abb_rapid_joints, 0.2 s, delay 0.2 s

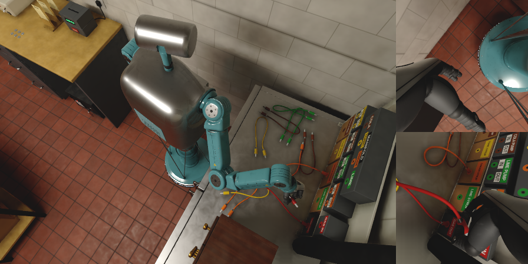R joints -41 29 104 117 46 -102 -53, -48 -697 1252, -45 -43 -78, 87 -39 -28, 4, tips 18 34 106, 19 59 108, 7 45 62. L joints 6 6 -32 24 17 -39 25, 93 230 658, -75 -4 -66, -65 -16 75, 96, tips 15 12 123, 21 -106 124, 4 -106 125. Torso joints 526. Base. Camera -353 -504 2282, 27 28 -92, 64 -77 -5
T_ROB_R: MoveAbsJ [-41.2,28.7,104.2,116.7,46.5,-102.4,-53.5], vmax, fine, tool0;
T_ROB_R: g_MoveTo 3.5;
T_ROB_R: Set_thumb [17.6,33.6,105.9];
T_ROB_R: Set_index [19.2,58.9,108.0];
T_ROB_R: Set_middle [6.5,45.3,62.2];
T_ROB_L: MoveAbsJ [5.6,5.9,-32.5,24.2,17.2,-38.7,24.9], vmax, fine, tool0;
T_ROB_L: g_MoveTo 96.0;
T_ROB_L: Set_thumb [15.2,12.0,123.1];
T_ROB_L: Set_index [21.2,-105.7,124.2];
T_ROB_L: Set_middle [4.1,-106.2,125.3];
Set_torso [525.5];
Set_base [0.0,0.0,0.0];

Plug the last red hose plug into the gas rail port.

T_ROB_R: MoveAbsJ [-46.1,33.9,105.4,105.8,54.7,-101.3,-68.9], vmax, fine, tool0;
T_ROB_R: g_MoveTo 0.0;
T_ROB_R: Set_thumb [18.6,42.1,102.4];
T_ROB_R: Set_index [20.7,48.9,102.4];
T_ROB_R: Set_middle [6.6,44.8,62.6];
T_ROB_L: MoveAbsJ [5.6,5.9,-32.5,24.3,17.1,-38.8,25.0], vmax, fine, tool0;
